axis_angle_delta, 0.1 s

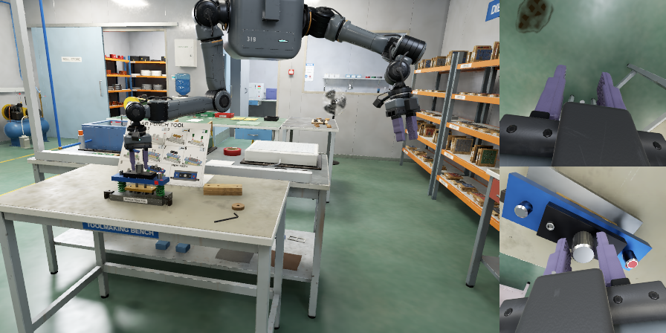R 158 -522 135, 0 0 -100, -21 98 0, 35. L 546 337 301, 29 11 -95, 11 -99 -8, 42. Base. Camera 1404 -406 463, -93 24 -26, 24 97 2

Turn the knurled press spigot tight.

right position: 0.1 0.0 0.0; rotation: 0.00 0.00 1.00 27.7
left position: 0.0 0.0 0.0
base: 0.0 0.0 0.0
